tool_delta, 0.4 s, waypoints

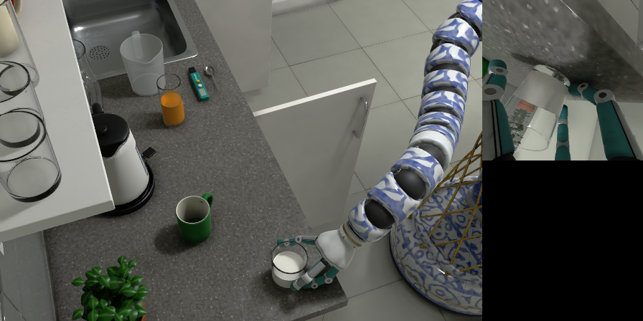R 122 1118 550, -65 71 -27, 42 4 -91, 82, tips 0 -95 140, 14 11 146, -29 17 147. Camera 1143, -1 78 62, 100 1 0

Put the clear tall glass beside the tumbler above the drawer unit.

R503501490500500500502t500498499i502499501m500500501
